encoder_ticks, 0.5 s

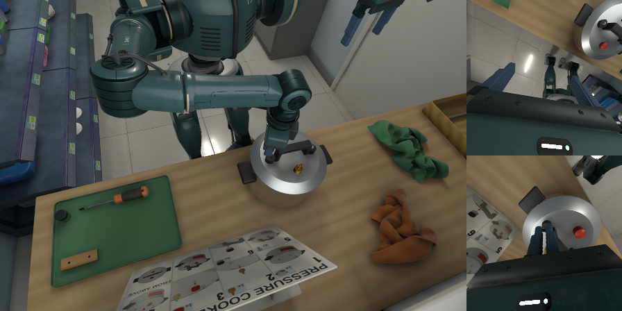R joints 105 23 -100 95 -76 86 -158, 453 -61 1028, 0 -1 -100, -74 67 -1, 8. L joints 151 56 -119 110 -53 102 -131, 353 267 1209, 0 0 -100, 0 -100 0, 110. Torso joints 409. Base. Camera 677 -347 1552, -41 31 -86, 51 86 7
3247,2313,908,3132,1179,3021,251,8,3763,2685,693,3295,1448,3208,559,110,409,0,0,2048

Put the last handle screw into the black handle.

3246,2290,916,3116,1181,3026,236,6,3763,2685,693,3295,1448,3208,559,110,409,0,0,2048
